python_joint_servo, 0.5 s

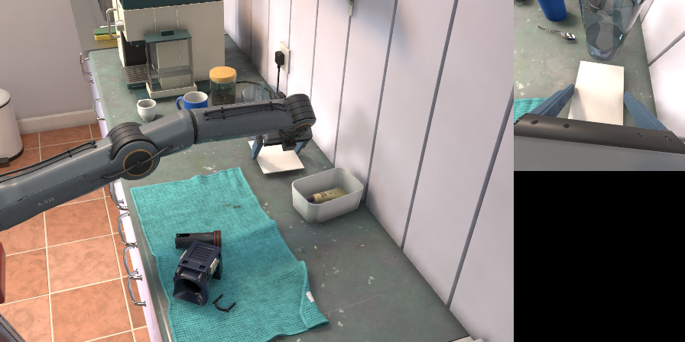R joints -6 70 26 37 80 -85, 898 249 28, 4 60 -80, 100 -7 -1, 120. Torso joints 564. Camera 373 -1048 943, 28 77 -58, 94 -33 1
arm.servo_j([-0.104, 1.217, 0.447, 0.642, 1.398, -1.477])
arm.gripper.move(0.120)
torso.move(0.564)

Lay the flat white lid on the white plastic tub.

arm.servo_j([-0.050, 0.996, 0.677, 0.636, 1.340, -1.412])
arm.gripper.move(0.110)
